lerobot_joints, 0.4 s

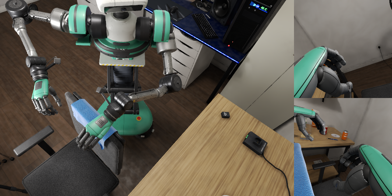R joints 76 107 -78 137 -124 19 -119, 447 -276 1034, 36 41 -83, 92 -3 39, 45, tips 15 17 125, 21 77 125, 4 76 125, -12 77 122, -28 79 109. L joints 61 13 -50 89 40 -49 24, 599 -126 1041, 25 -46 -85, -73 49 -48, 44, tips 15 -17 124, 21 -77 125, 4 -76 125, -13 -77 122, -28 -79 109. Torso joints 262. Camera 891 49 1758, -57 9 -82, 4 100 9
{"right_j1.pos": 75.5, "right_j2.pos": 106.7, "right_j3.pos": -78.3, "right_j4.pos": 137.2, "right_j5.pos": -123.7, "right_j6.pos": 19.1, "right_j7.pos": -119.1, "right_grip.pos": 47, "right_thumb_x.pos": 15.1, "right_thumb_y.pos": 16.8, "right_thumb_z.pos": 124.5, "right_index_x.pos": 21.3, "right_index_y.pos": 76.6, "right_index_z.pos": 125.1, "right_middle_x.pos": 4.3, "right_middle_y.pos": 76.4, "right_middle_z.pos": 125.0, "right_ring_x.pos": -12.3, "right_ring_y.pos": 76.6, "right_ring_z.pos": 121.8, "right_little_x.pos": -27.8, "right_little_y.pos": 78.6, "right_little_z.pos": 109.5, "left_j1.pos": 61.1, "left_j2.pos": 12.5, "left_j3.pos": -49.7, "left_j4.pos": 89.0, "left_j5.pos": 40.5, "left_j6.pos": -48.8, "left_j7.pos": 23.9, "left_grip.pos": 46, "left_thumb_x.pos": 15.0, "left_thumb_y.pos": -17.2, "left_thumb_z.pos": 124.2, "left_index_x.pos": 21.0, "left_index_y.pos": -76.5, "left_index_z.pos": 125.1, "left_middle_x.pos": 4.3, "left_middle_y.pos": -76.4, "left_middle_z.pos": 125.0, "left_ring_x.pos": -12.6, "left_ring_y.pos": -76.9, "left_ring_z.pos": 122.0, "left_little_x.pos": -27.8, "left_little_y.pos": -78.7, "left_little_z.pos": 109.4, "t1.pos": 261.9}

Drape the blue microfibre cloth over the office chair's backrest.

{"right_j1.pos": 77.3, "right_j2.pos": 114.6, "right_j3.pos": -64.7, "right_j4.pos": 139.8, "right_j5.pos": -92.6, "right_j6.pos": 25.4, "right_j7.pos": -138.9, "right_grip.pos": 47, "right_thumb_x.pos": 15.4, "right_thumb_y.pos": 17.1, "right_thumb_z.pos": 124.5, "right_index_x.pos": 21.4, "right_index_y.pos": 76.5, "right_index_z.pos": 125.1, "right_middle_x.pos": 4.4, "right_middle_y.pos": 76.3, "right_middle_z.pos": 124.8, "right_ring_x.pos": -12.3, "right_ring_y.pos": 76.5, "right_ring_z.pos": 121.7, "right_little_x.pos": -27.8, "right_little_y.pos": 78.7, "right_little_z.pos": 109.5, "left_j1.pos": 69.1, "left_j2.pos": 13.2, "left_j3.pos": -45.6, "left_j4.pos": 88.5, "left_j5.pos": 47.7, "left_j6.pos": -56.0, "left_j7.pos": 22.0, "left_grip.pos": 46, "left_thumb_x.pos": 15.1, "left_thumb_y.pos": -17.4, "left_thumb_z.pos": 124.2, "left_index_x.pos": 20.9, "left_index_y.pos": -76.5, "left_index_z.pos": 125.1, "left_middle_x.pos": 4.2, "left_middle_y.pos": -76.4, "left_middle_z.pos": 125.0, "left_ring_x.pos": -12.6, "left_ring_y.pos": -77.1, "left_ring_z.pos": 122.1, "left_little_x.pos": -27.8, "left_little_y.pos": -78.9, "left_little_z.pos": 109.4, "t1.pos": 261.1}
